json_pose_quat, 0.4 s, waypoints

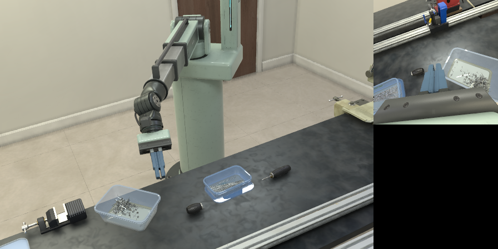R 970 203 122, 68 40 -61, 50 -86 0, 4. Camera 1733 593 792, -80 -31 -52, -32 94 -7
{"arm": {"position": [0.970, 0.203, 0.122], "rotation": [0.115, -0.867, -0.234, -0.424], "gripper": 0.004}}

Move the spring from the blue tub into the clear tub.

{"arm": {"position": [1.029, 0.137, 0.095], "rotation": [0.054, -0.928, -0.154, -0.335], "gripper": 0.006}}
